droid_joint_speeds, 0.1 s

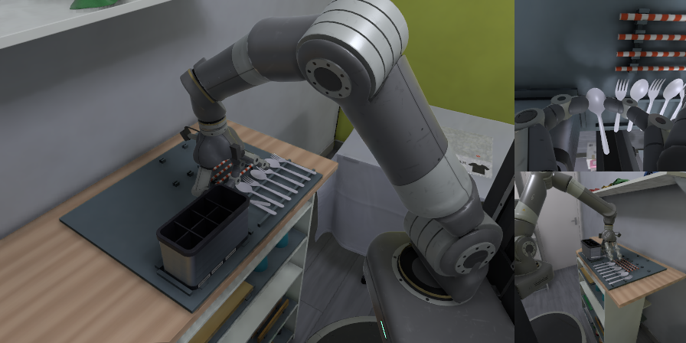R joints -14 32 -58 108 7 72 53, 456 -264 57, -11 1 -99, -62 -78 6, 21, tips 0 -29 159, 30 125 157, 0 15 162, -30 125 157. Torso joints 566. Base. Camera 404 475 681, -3 -80 -60, -100 2 2

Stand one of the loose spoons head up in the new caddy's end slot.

[0.00, 0.00, 0.00, -0.01, -0.01, 0.01, 0.00, 0.96, 0.000, 0.000, 0.000, 0.000, 0.000, 0.000, 0.000, 0.000, 0.000, 0.000, 0.000, 0.000, 0.000, 0.000, 0.000, 0.00]
